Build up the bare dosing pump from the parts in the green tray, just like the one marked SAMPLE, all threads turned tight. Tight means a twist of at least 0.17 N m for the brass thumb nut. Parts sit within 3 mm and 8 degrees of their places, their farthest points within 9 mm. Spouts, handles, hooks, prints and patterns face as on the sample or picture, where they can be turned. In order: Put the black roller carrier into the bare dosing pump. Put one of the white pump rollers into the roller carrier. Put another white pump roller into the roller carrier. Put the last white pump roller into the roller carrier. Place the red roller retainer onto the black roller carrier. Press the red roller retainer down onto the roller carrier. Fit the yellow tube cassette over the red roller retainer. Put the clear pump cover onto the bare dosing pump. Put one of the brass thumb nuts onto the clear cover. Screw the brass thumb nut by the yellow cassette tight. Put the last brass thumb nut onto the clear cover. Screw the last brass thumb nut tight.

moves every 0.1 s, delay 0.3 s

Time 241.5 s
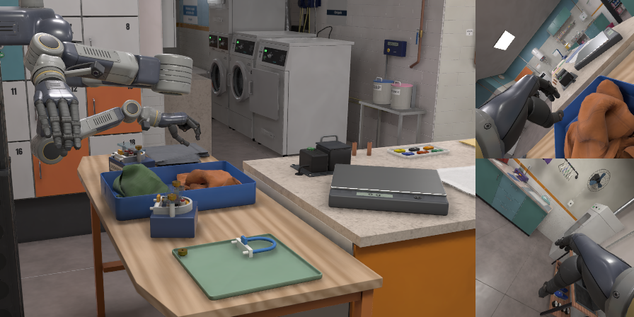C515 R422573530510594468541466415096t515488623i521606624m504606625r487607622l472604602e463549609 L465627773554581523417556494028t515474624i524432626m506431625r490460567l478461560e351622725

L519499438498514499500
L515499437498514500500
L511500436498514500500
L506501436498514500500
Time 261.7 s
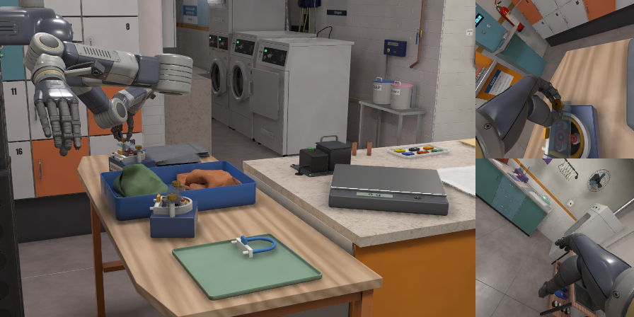C515 R422573530510594467541466415096t515488623i521606624m504606625r487607622l472604602e463549609 L388644857500600499585499447019t515471624i524437626m506437625r490460561l479461555e393602769

L500499499500552499500r500499498l500499498
L500499499500551499500
L500500499501551499500
L500500499500552499500r500499499l500499499
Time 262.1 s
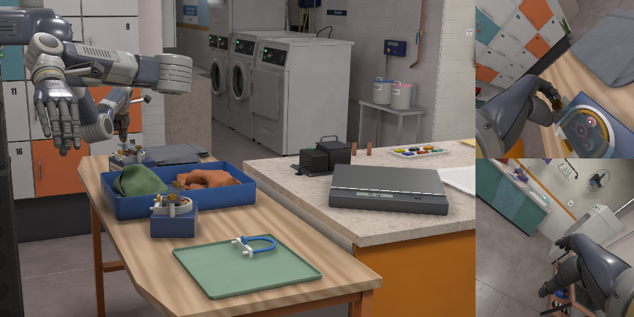C515 R422573530510594467541466415096t515488623i521606624m504606625r487607622l472604602e463549609 L388644857499600499522499402019t515471624i524437626m506436625r490459558l479461553e384613758

L501499499500553500500
L501499499500553500500
L500499499500554499500r499499499l500499499
L500499499500553499500
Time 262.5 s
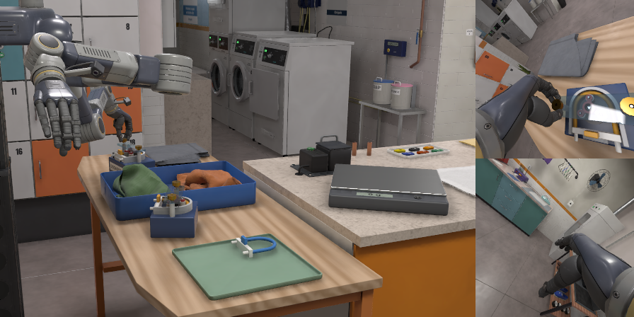C515 R422573530510594468541466415096t515488623i521606624m504606625r487607622l472604602e463549609 L388644857499600499448499415019t514471624i524438626m506437625r490459557l478459552e376614761

L500499499500551499500
L500499499500548499500
L500499499500541499500
L500499499501532500500
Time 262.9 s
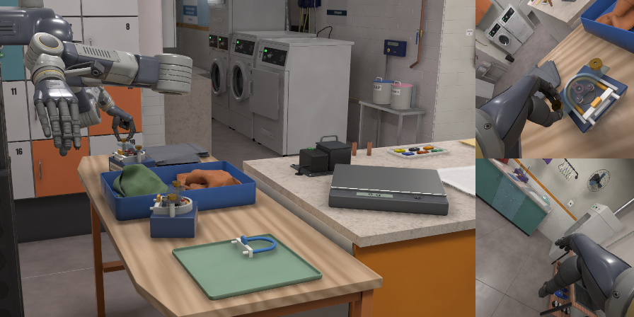C515 R422573530510594467541466415096t515488623i521606624m504606625r487607622l472604602e463549609 L389644857499600500403499478019t515472624i524439625m506438625r490458556l478458551e370605778

L500499499501518500500
hold
hold
Li499505498m500504498r500499500
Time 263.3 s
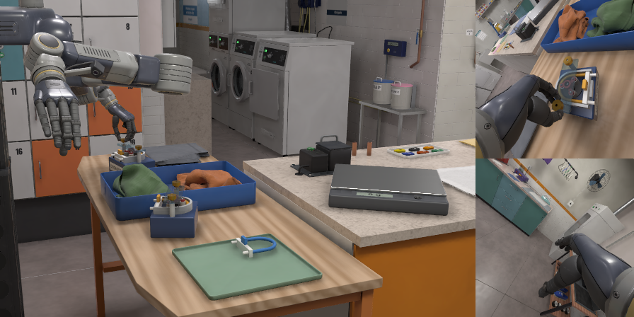C515 R422573530510594467541466415096t515488623i521606624m504606625r487607622l472604602e463549609 L389644857500600500405500533019t515472624i524439625m506438625r490458556l478458551e365587793

L500499499500499500500t500494498i500503499m500502499
L500499499500497500500t500501500i500499500m500499500r500501500
L500499499500492500500t500502500i500499500m500499500r500501500
L500499499500486500500t500502500i500497500m500497500
L500500499500474500500t500503500i500496500m500496500
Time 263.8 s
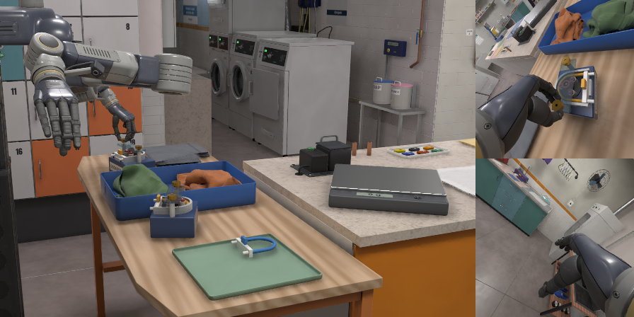C515 R422573530510594467541466415096t515488623i521606624m504606625r487607622l472604602e463549609 L388644857500600500406500534019t515472624i524439625m506437625r490457556l478458551e364585795

L499500499500462500500t500505500i500492500m500494500r500501502l500501502
L499500499500455500500t500503500r500501503l500501503e517538461
L499499499500450500500t500499500i500496500m500497500r500501507l501502506
L499499499500448500500t500498500r500501506l501501503
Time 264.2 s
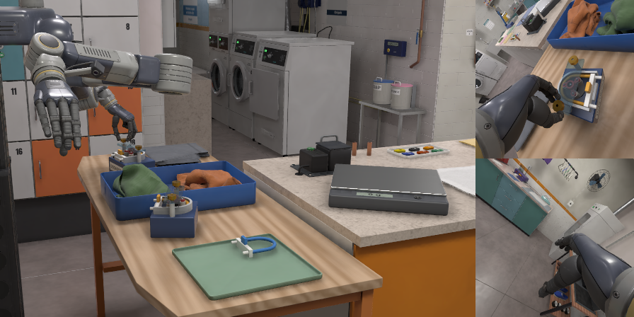C515 R422573530510594467541466415096t515488623i521606624m504606625r487607622l472604602e463549609 L389644857499600500401499511026t515476624i524436625m506434625r490458556l478458551e366594789

L499499499501447500500
L499499500501448500500r500500502l500500502
L499499501500449500500r500500502
L499499501500449500500r500500502
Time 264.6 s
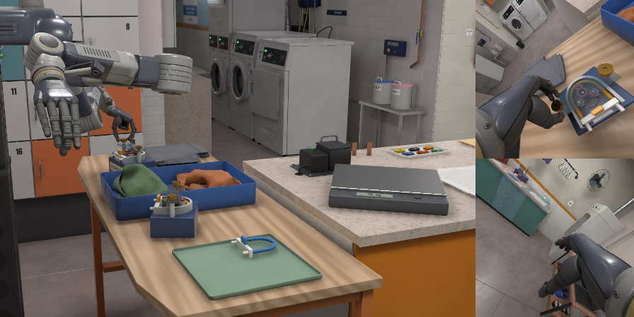C515 R422573530510594467541466415096t515488623i521606624m504606625r487607622l472604602e463549609 L389644857500600499418499442033t515477624i524429625m506430625r490460562l478460556e373609771

L500499501500449500500l500500502
L500499500500449500500r500500501
L500499500500448500500l501500501
L500500501500447501500
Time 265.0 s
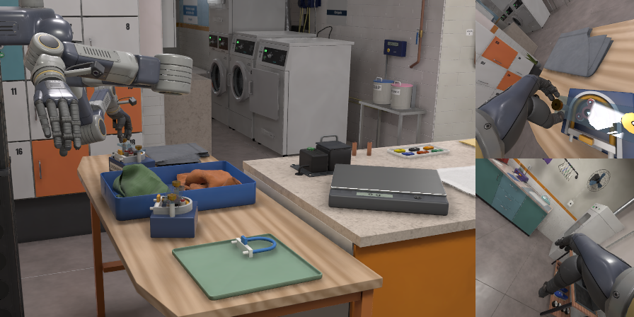C515 R422573530510594467541466415096t515488623i521606624m504606625r487607622l472604602e463549609 L388644857500600499482499402032t515477624i524429625m506430625r490460565l478460558e378615758

L499499501499447501500l501501501
L499499500499447500500
L499499500500446500500
L499499500500450501500
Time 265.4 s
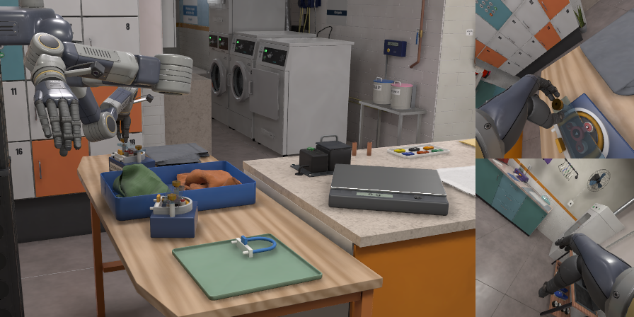C515 R422573530510594468541466415096t515488623i521606624m504606625r487607622l472604602e463549609 L389644857501600500557500418032t515477624i524429625m506430625r490460566l479460559e387611759

L499498500500459501500
L498498500500472500500
L498498499500486499500
hold
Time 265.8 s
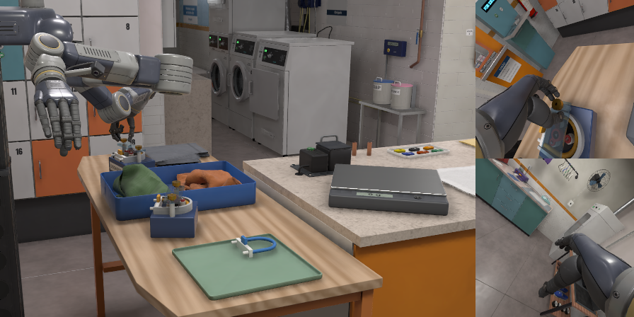C515 R422573530510594468541466415096t515488623i521606624m504606625r487607622l472604602e463549609 L389645857500600500598500481032t515477624i524429625m506430625r490460566l479461560e396595775

hold
hold
L500500500500501500500t500493500i500508500m500507500
L499500500t500488500i500512500m500512500
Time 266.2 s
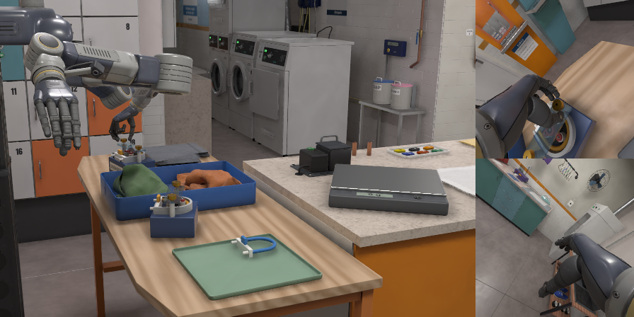C515 R422573530510594467541466415096t515488623i521606624m504606625r487607622l472604602e463549609 L388644857500600500600500508032t515477624i524429625m506430625r490460566l479461560e395587783

L499499499500501500500t500491500i500509500m500509500
L499499499500502500500t500498499i499501499m500500499r500500499l500500499
L500500499500506500500t501492497i498501498m500501498r500500497l500500498
L500500499500512500500t501488496i498504498m500503497l501500497
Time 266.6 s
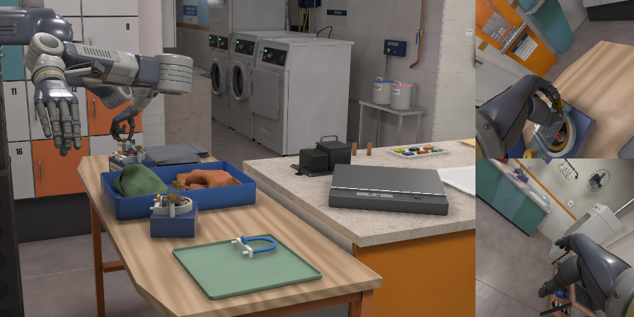C515 R422573530510594467541466415096t515488623i521606624m504606625r487607622l472604602e463549609 L388644857500600500600500507021t515471625i524435626m506435626r490460566l479461560e395587783

L499500499500526500500t501489497r500500497
L499499500500539500500t500489497i499508498m500506498r500500497l501499497
L499499499500547500500r500500497
L499499500500551500500r500500497l500500498
